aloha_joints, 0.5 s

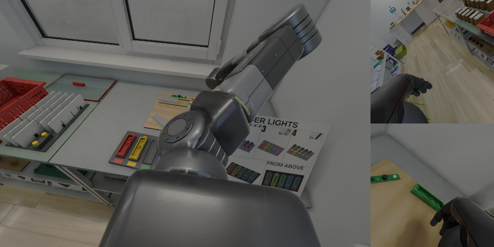R joints 59 133 -112 98 -94 71 -32, -140 -664 84, 1 0 -100, -100 3 -1, 27, tips 15 18 124, 15 76 125, 7 44 74, -10 40 66, -21 39 59. L joints 113 25 -57 78 69 -111 45, 516 139 525, 0 0 -100, -100 0 0, 96, tips 15 12 123, 21 -106 124, 4 -106 125, -13 -107 122, -28 -104 102. Torso joints 291. Base. Head -81 47. Camera 21 -81 601, 7 -67 -74, -99 -15 4
[1.969, 0.428, -0.989, 1.362, 1.196, -1.945, 0.783, 1.00, 0.015, 0.012, 0.123, 0.021, -0.106, 0.124, 0.004, -0.106, 0.125, -0.013, -0.107, 0.122, -0.028, -0.104, 0.102, 1.031, 2.313, -1.963, 1.708, -1.648, 1.240, -0.564, 0.28, 0.015, 0.018, 0.124, 0.015, 0.076, 0.125, 0.007, 0.044, 0.074, -0.010, 0.040, 0.066, -0.021, 0.039, 0.059, 0.291, 0.000, 0.000, 0.000, -1.420, 0.819]

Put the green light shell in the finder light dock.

[1.967, 0.428, -0.990, 1.362, 1.194, -1.943, 0.783, 1.00, 0.015, 0.012, 0.123, 0.021, -0.106, 0.124, 0.004, -0.106, 0.125, -0.013, -0.107, 0.122, -0.028, -0.104, 0.102, 1.161, 2.406, -2.221, 1.487, -1.683, 1.056, -0.826, 0.28, 0.015, 0.018, 0.124, 0.015, 0.076, 0.125, 0.007, 0.044, 0.073, -0.010, 0.041, 0.065, -0.021, 0.039, 0.059, 0.292, 0.000, 0.000, 0.000, -1.419, 0.819]
